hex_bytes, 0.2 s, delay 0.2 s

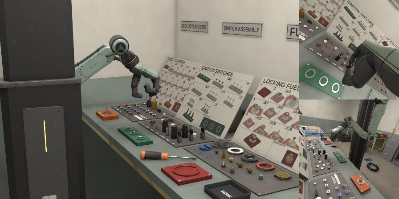R -18 352 1592, 0 100 0, 90 0 43, 16, tips 22 32 128, 23 81 130, 8 53 90, -13 49 80. Base. Camera 1347, 0 22 98, 100 1 0

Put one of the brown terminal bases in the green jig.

807A008027EE7626A7DCE800800800800800800800800800800800800800800800
